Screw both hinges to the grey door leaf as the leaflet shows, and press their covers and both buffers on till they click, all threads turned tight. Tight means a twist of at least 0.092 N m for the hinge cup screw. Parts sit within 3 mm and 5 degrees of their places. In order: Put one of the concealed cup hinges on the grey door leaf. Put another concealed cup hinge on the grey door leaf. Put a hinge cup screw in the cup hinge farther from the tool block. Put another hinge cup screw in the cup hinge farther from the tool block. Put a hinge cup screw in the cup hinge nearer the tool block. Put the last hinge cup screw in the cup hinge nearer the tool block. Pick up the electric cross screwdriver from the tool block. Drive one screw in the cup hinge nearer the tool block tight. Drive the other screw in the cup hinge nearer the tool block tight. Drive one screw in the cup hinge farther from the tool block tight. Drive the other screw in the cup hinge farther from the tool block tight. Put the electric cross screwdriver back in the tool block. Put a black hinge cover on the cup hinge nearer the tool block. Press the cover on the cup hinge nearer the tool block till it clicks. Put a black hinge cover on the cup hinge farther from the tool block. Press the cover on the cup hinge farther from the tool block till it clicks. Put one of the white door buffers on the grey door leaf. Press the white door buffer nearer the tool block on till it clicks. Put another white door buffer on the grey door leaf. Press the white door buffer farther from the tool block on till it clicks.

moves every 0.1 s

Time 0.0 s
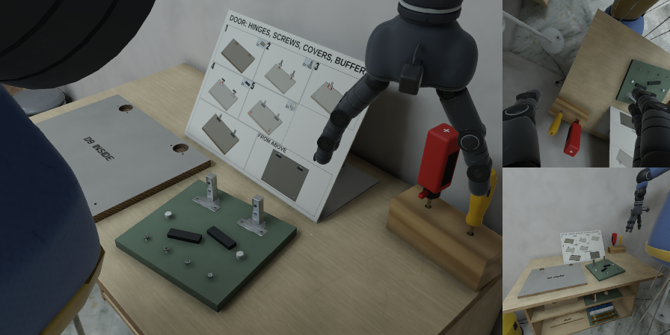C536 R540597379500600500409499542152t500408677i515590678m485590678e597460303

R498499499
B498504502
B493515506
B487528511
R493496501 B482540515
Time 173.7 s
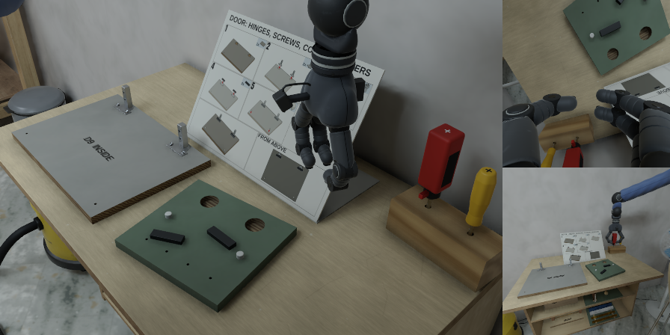C536 R522629416500600500467500595028t500474658i515525660m485524660e566503325

R472515494500480500500
R474516495500481500500
R476517496500483501500
R481521496500487501500
R486524497501492500500
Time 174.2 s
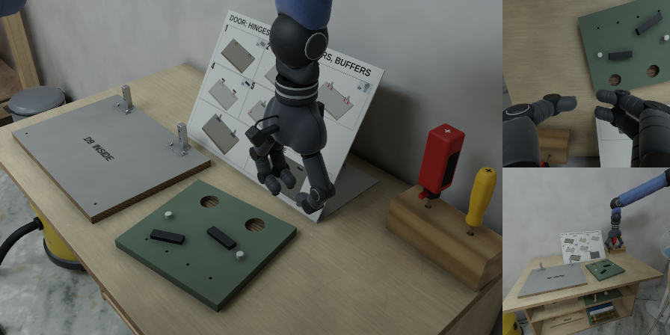C536 R510639414499600499441500581028t500474658i515525660m485524660e565506333

R492526498501495500500
R495526499
R497526499500499500500
R498526499e501526497
R499521499
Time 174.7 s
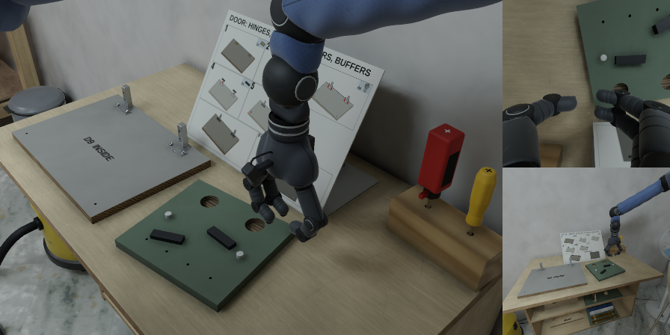C536 R509654413499600499438500579028t500474658i515525660m485524660e565514338

R500515498
R499506500
R498503499
R498500500
hold
hold
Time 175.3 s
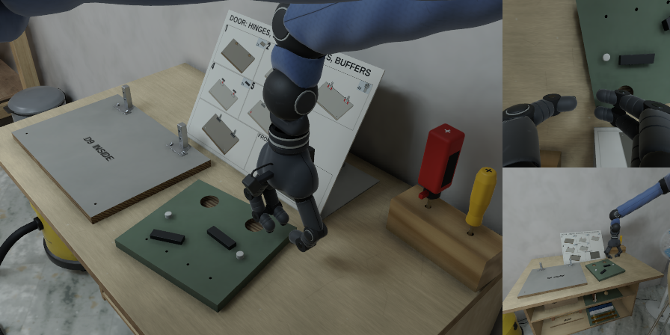C536 R509657414499600500438500579028t500474658i515525660m485524660e565518338

hold
hold
R498493500
R497489500500498500500
R494490501500495500500
R491494502500491500500
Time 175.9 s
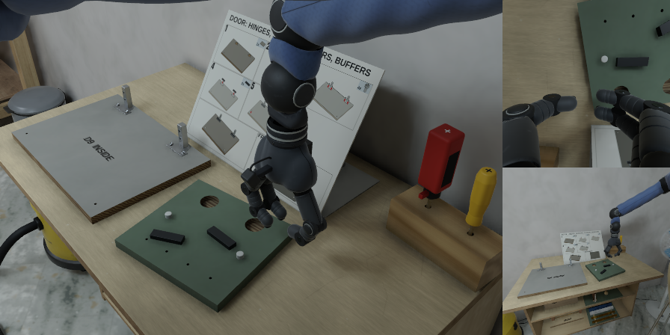C536 R508654414499600500434500575028t500474658i515525660m485524660e565517338

R488497504500486500500
R486498505500483500500
R484499505500482500500e498497514
R483499505500481500500
R483498505500481500500
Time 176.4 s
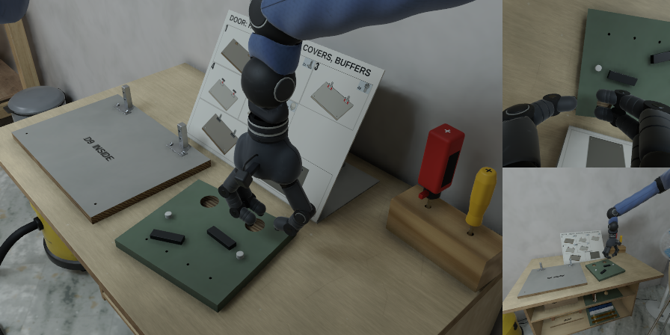C536 R500654417499600500414500551028t500474658i515525660m485524660e563516345

R483499505500481500500
R484498505500481500500
R484498505500481500500
R483498506500481500500e496499516
R483498506500481500500e497497516
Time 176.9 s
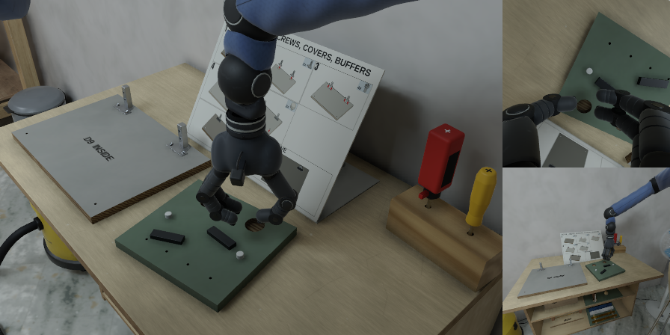C536 R492654420500600500402500518028t500474658i515525660m485524660e561516354

R483498506501481500500e496497514
R484498505501481500500e497499515
R484498505500481500500e496500514
R483498505500481500500
R483498506500481500500
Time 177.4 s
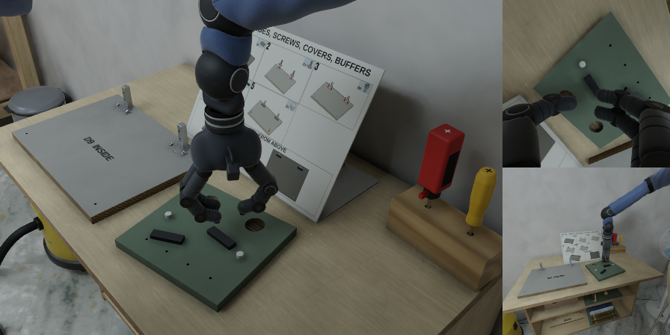C536 R484654422500600500401500483028t500474658i515525660m485524660e558515363

R483499505500481500500
R484498506500481500500
R485498505500482500500
R487499504500486500500
R490502502501489500500e497499507
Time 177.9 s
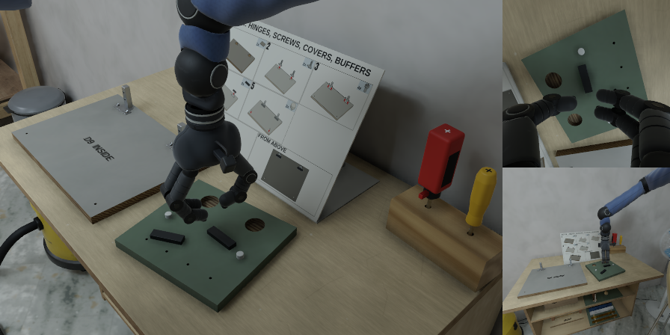C536 R477654425500600500411500454028t500474658i515525660m485524660e555515371

R493505501501494500500e499502504
R497508501500497500500
R499507499
R499502500
hold
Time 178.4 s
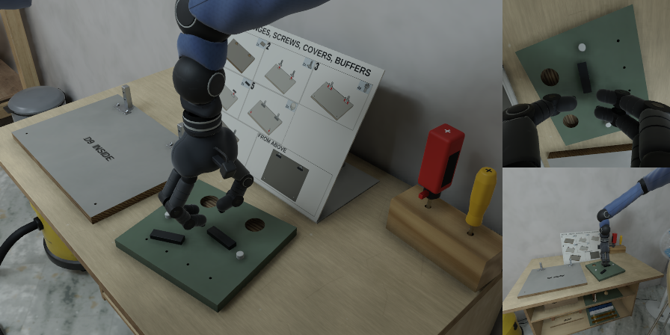C536 R476657425500600500413500450028t500474658i515525660m485524660e554517373

hold
hold
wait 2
R499503499
R499508498
R498512498
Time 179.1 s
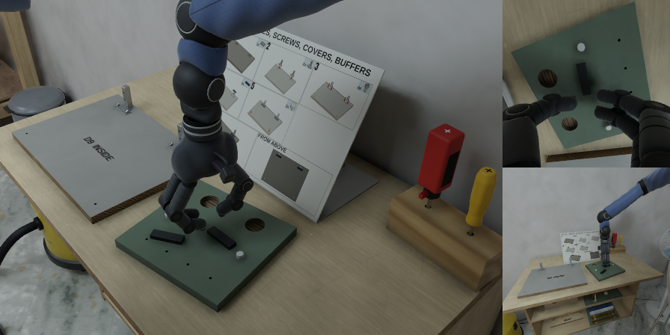C536 R476660425500600500413500450028t500474658i515525660m485524660e554518373

R498514498
R499512499
R499509499
R499504499
R499501499
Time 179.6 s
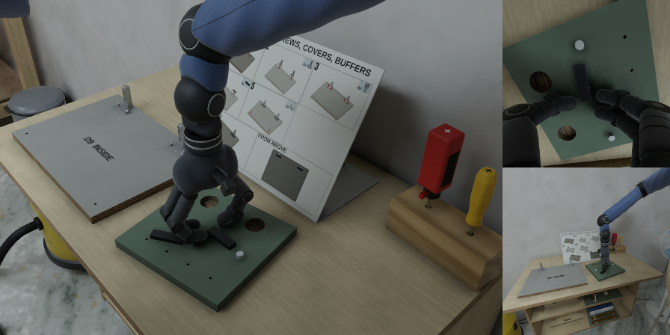C536 R476665425500600500413500450028t500474658i515525660m485524660e553522374

hold
hold
Rt500504501i500495500m500495500
hold
Ri500495500m500495500
Rt500503500i500495500m500495500
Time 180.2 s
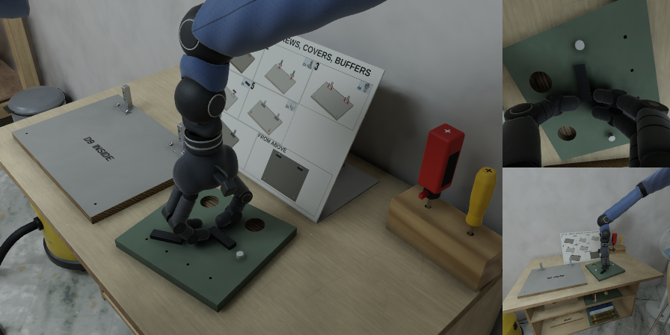C536 R476665425500600500413500450019t500478659i515520660m485519660e553522374

Rt500503500i500495500m500495500
Rt500504500i500495500m500495500
Rt500504500i500495500m500495500
Rt500504500i500495500m500495500
Rt500501500i500498500m500495500
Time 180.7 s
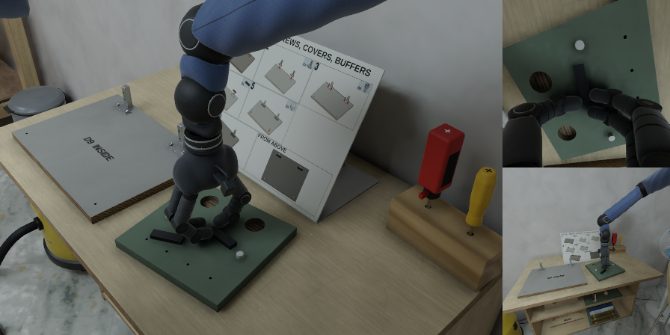C536 R476665425500600500413500450008t500482660i515514661m485512660e553522374

Rt500499499i500500499m500495500
Rt500502498i500498498m500500499
Rt500504497i500497498m500499498
Ri500496499
hold
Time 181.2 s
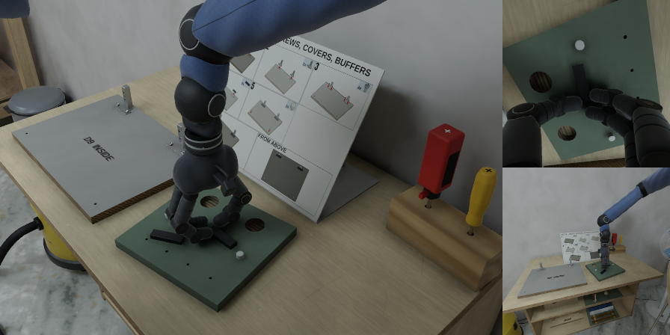C536 R476665425500600500413500450007t500482659i515514661m485509659e553522374

hold
R498494499t500504499
R499487499e502492496
R498481501e503488496
R497478504e501487499
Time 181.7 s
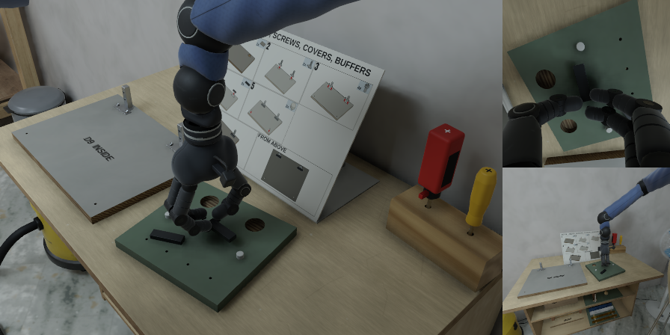C536 R476660425499600501413500450007t500483659i515515661m485509659e554519374

R492482513e496492509
R487487525500501500500e491494520
R481490538500502500500e485496532
R478490547e479496539
R476489550500502499500e477496542
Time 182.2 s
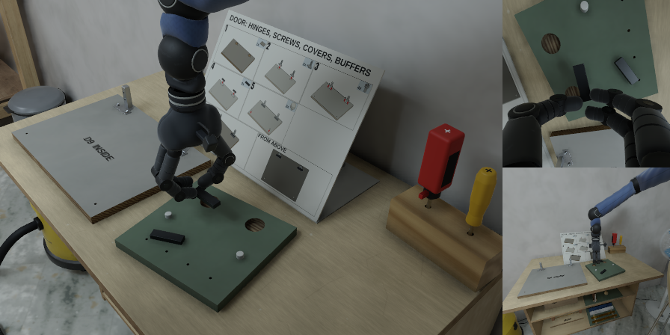C536 R468654443499600500412500452007t500483659i515515661m485509659e547515387

R475488551e474496542
R475489550500502500500e473497539
R475488551t500503498i500495497e474498536
R476488551501502500500e471499535
R475489551e471498534
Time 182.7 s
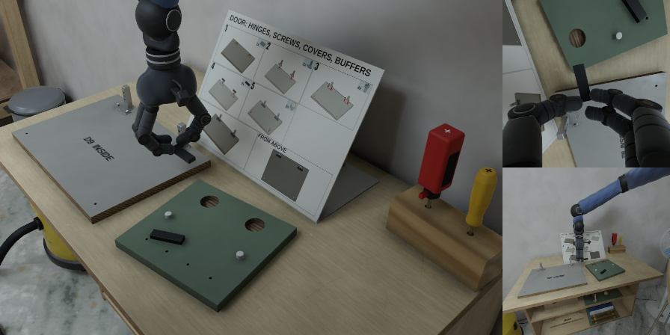C536 R455649469499600500411499455007t500483659i515515661m485509659e531513407

R475489551501502500500e468497534
R476490550
R479495544501502499500
R483504534
R489514522
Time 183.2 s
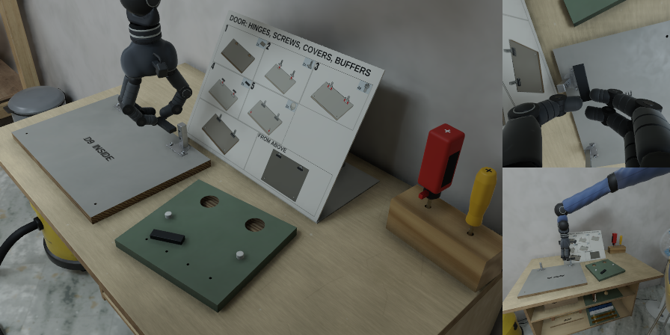C536 R444648492500600500410500457007t500483659i515514661m485509659e515513423

R494520511
R497520503
R498514500
R498508499
R498504499
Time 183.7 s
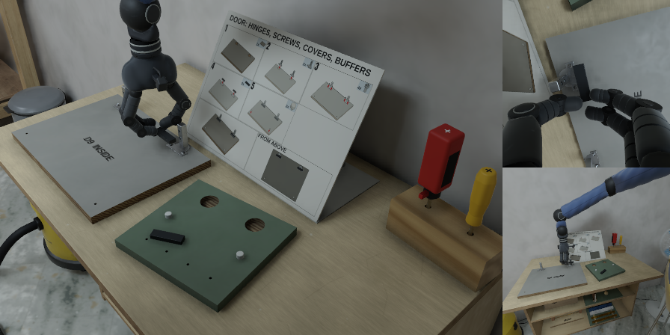C536 R443656494500600500410500457007t500483659i515514661m485509659e511519426

hold
hold
hold
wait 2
R503501501
R507504502
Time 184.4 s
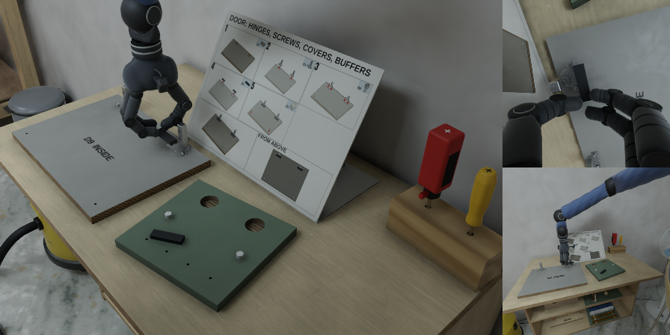C536 R444657494500600501410500457007t500483659i515514661m485509659e511520426

R511508503499500501500
R512510503
R509510502e500505499
R503508501
R499505500
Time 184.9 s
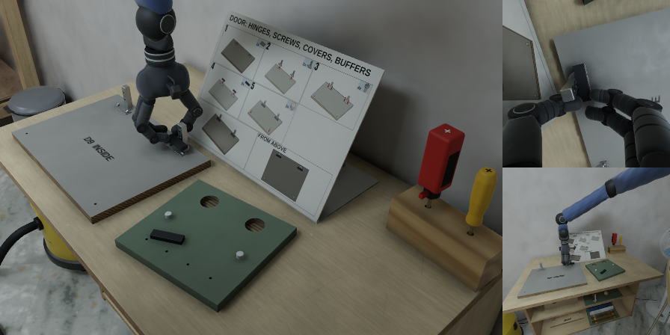C536 R448662496499600500410499457007t500483659i515514661m485509659e512522425

hold
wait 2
R499499499
hold
hold
R498500500
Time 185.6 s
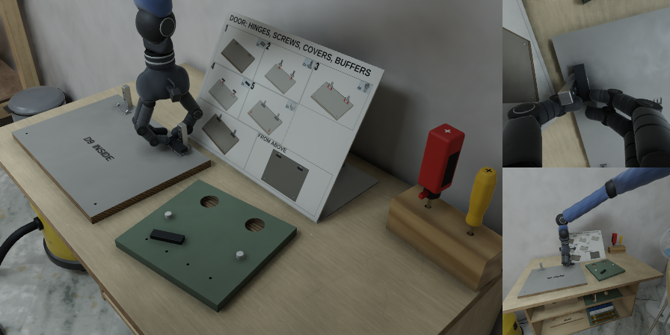C536 R448663496499600500410499457007t500483659i515514661m485509659e512523425

R498501500501500499500
R499503499
R499503499
R499502499
hold
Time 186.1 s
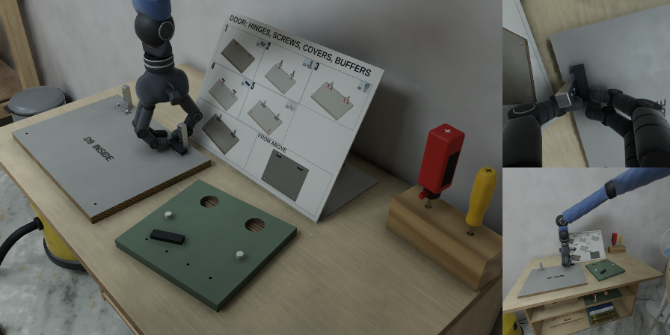C536 R448664496500600501410500457007t500483659i515514661m485509659e511524425

hold
Rt500501499i500497498
Rt500500499i500499500
Rt500498500i500502500m500502500
Rt500497500i500503500m500503500
Rt500496500i500505500m500505500
Rt500493500i500508500m500511501
Rt500493500i500509500m500513501
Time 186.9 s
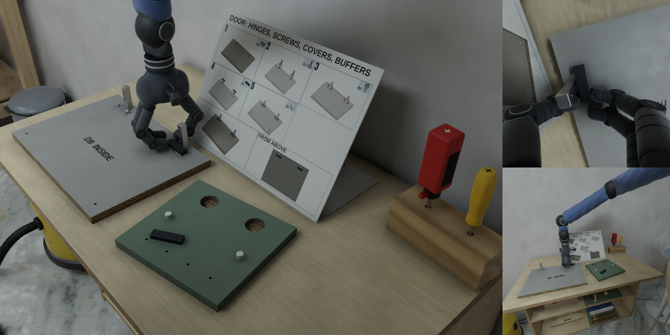C536 R448665496500600501410500457016t500478659i515519660m485514659e512524425

Rm500511501
hold
hold
hold
hold
R499496500
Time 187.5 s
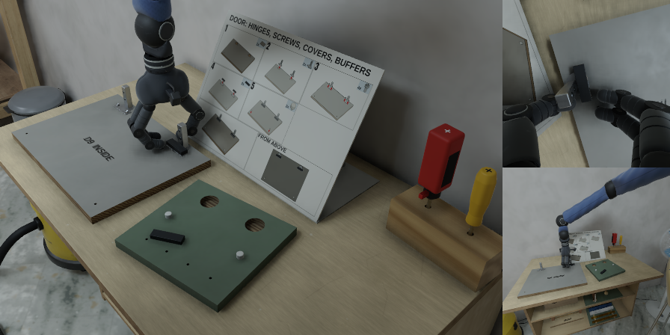C536 R448665496500600501410500457030t500473659i515526661m485525660e512524425

R499491500
R499489500500499500500
R501491500500497500500
R503495500500493500500
R506497502500489499500
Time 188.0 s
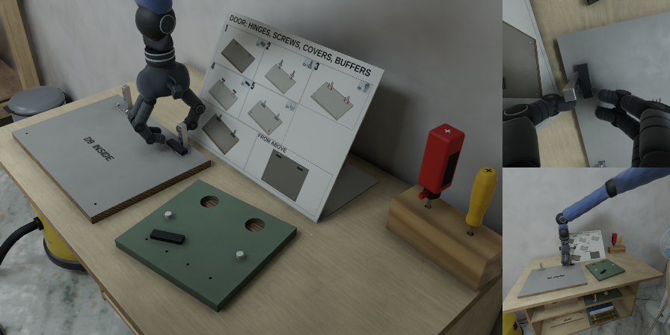C536 R449661496499600501412500453031t500473659i515526661m485525660e512521425

R507499503500487499500
R507499503500486500500
R507498502500488500500
R507498499500492500500
R508498494500495500500
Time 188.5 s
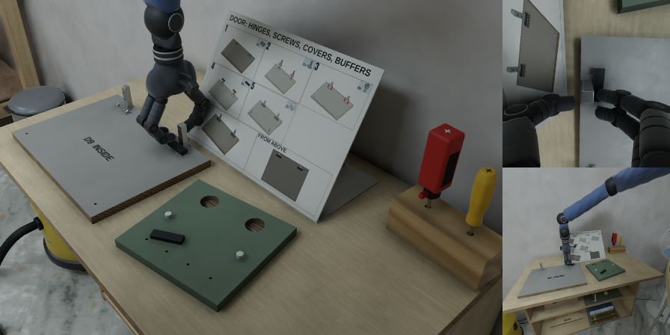C536 R453661498500600501424500435031t500473659i515526661m485525660e513519425

R510499489
R509500488e508499494
R504504492
R500506497
R499507499
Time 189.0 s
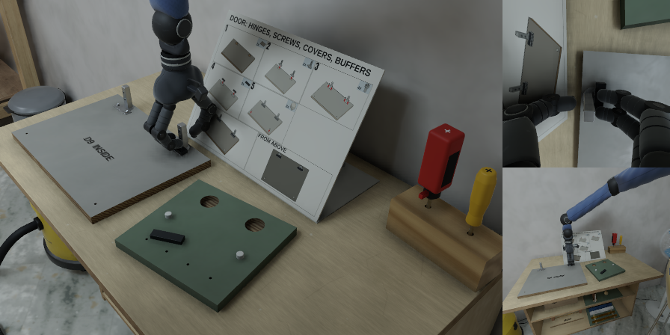C536 R457663494500600501425500434030t500473659i515526661m485525660e516519422

R499508499
R500509499
R500512499m500501502
R501514500m500502503
R501514500
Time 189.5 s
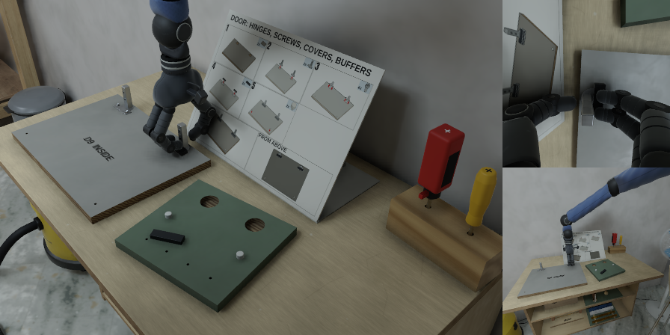C536 R457664493499600500425499434028t500473659i515524657m485524657e516520422

Ri500502505m500503505
Rt500499500
R502513500i500503506m500504506
Ri500503507
Rm500505507
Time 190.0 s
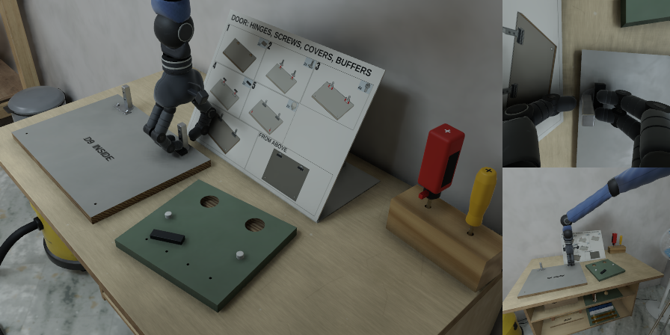C536 R457664493498600500425498433029t500473658i515525657m485524657e516521422

Ri500503508
R501515499m500505508
R501517499i500504508
Ri500504508m500506508
R501518500
Ri500505509m500507509
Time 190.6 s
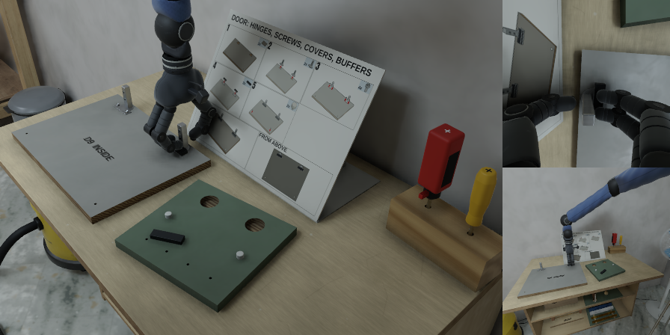C536 R457664494498600499425498433029t500473658i515525658m485524658e516521422

hold
Rt500501500m500508509
Ri500506509
Rm500509509
R501515499i500506509
R500509499t500499500m500509509
R500499499i500507509m500509509
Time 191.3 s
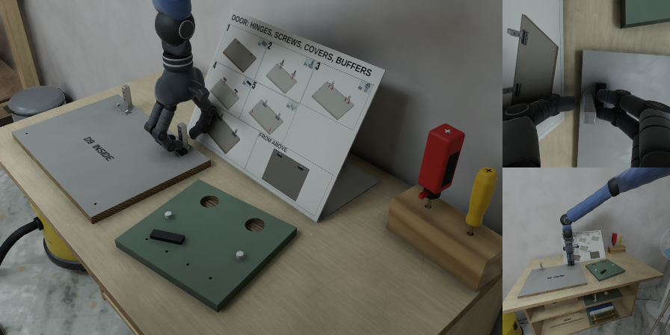C536 R457663494498600499425498434030t500473658i515526662m485525662e516520422

R499487499501500499500
R497475498m500508505e504483498
R496465497i500500498m500501498
R496463497500500500500t500502500i500501493m500500493
R497471496i500497493m500495493
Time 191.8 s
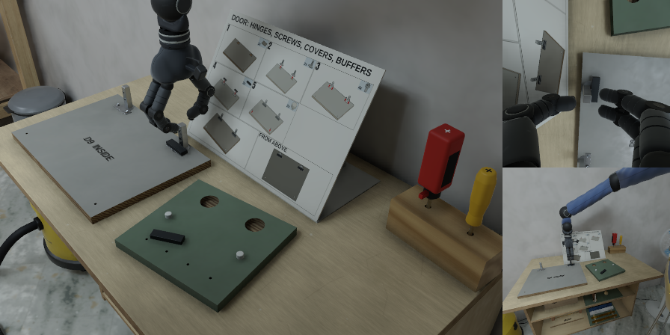C536 R457649493498600500425498433035t500473658i515530663m485531663e519512420

R497482491499499500500i500496495m500495495
R497494482499498500500i500494498m500493498
R496501470500496500500t500498500i500497499m500498499
R495503458500495499500t500500501i500497500m500497500e517499484
R493504449500494499500t500499500i500499500m500499500e517498483
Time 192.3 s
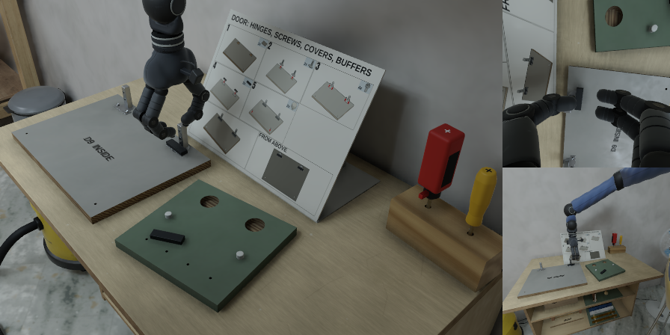C536 R455648479499600500430499429029t500474659i515525660m485525660e524509415

R492505445500494499500t500501500i500499500m500498500e517501482
R491506443500493500500t500501499i500498500e517504481
R492505443500493500500t500499500i500499500m500500501
R492505444500493500500t500501500m500499500
R492506443499493500500m500499500e514508483
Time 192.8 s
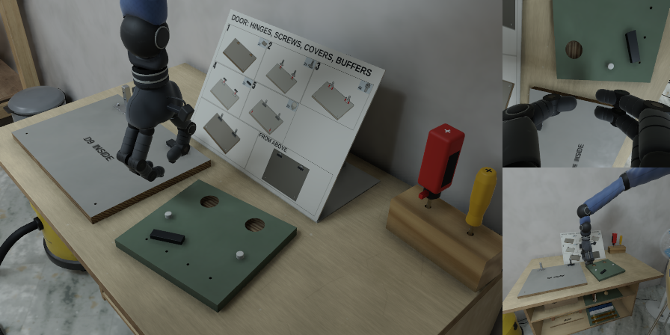C536 R452651449499600501439500421027t500474659i515524660m485524660e534509405

R492506444499493500500t500501500m500500499e512506485
R492505445500493500500e512507485
R493505451500494500500
R494505460499495500500
R496507474499497499500
